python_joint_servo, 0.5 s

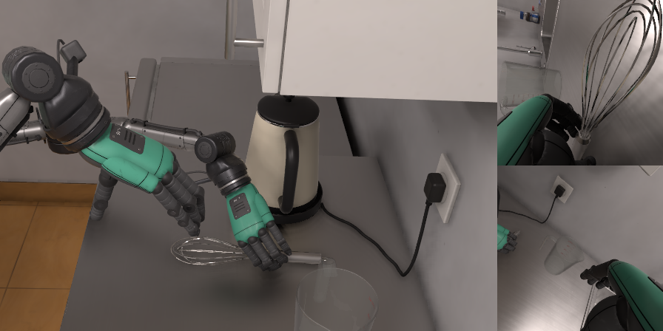R joints 152 31 -86 63 -88 100 -148, 584 -183 318, 0 0 -100, 100 0 0, 96, tips 15 -12 123, 21 106 124, 4 106 125, -13 107 122, -28 104 102. L joints 111 21 -81 52 105 -53 -76, 776 56 17, 59 1 -80, -1 100 0, 33, tips 15 -22 124, 21 -70 125, 4 -71 125, -12 -72 122, -28 -73 109. Torso joints 117. Camera 659 -763 821, 6 80 -59, 100 -4 6
right.servo_j([2.656, 0.541, -1.503, 1.099, -1.530, 1.743, -2.577])
right.gripper.move(0.096)
right.move_thumb(0.015, -0.012, 0.123)
right.move_index(0.021, 0.106, 0.124)
right.move_middle(0.004, 0.106, 0.125)
right.move_ring(-0.013, 0.107, 0.122)
right.move_little(-0.028, 0.104, 0.102)
left.servo_j([1.938, 0.370, -1.413, 0.909, 1.840, -0.930, -1.322])
left.gripper.move(0.033)
left.move_thumb(0.015, -0.022, 0.124)
left.move_index(0.021, -0.070, 0.125)
left.move_middle(0.004, -0.071, 0.125)
left.move_ring(-0.012, -0.072, 0.122)
left.move_little(-0.028, -0.073, 0.109)
torso.move(0.117)

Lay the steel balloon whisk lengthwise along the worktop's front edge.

right.servo_j([2.657, 0.541, -1.503, 1.097, -1.530, 1.743, -2.578])
left.servo_j([1.944, 0.365, -1.411, 0.901, 1.840, -0.941, -1.323])
left.gripper.move(0.020)
left.move_thumb(0.015, -0.029, 0.124)
left.move_index(0.021, -0.064, 0.125)
left.move_middle(0.004, -0.063, 0.125)
left.move_ring(-0.012, -0.062, 0.122)
left.move_little(-0.028, -0.064, 0.109)
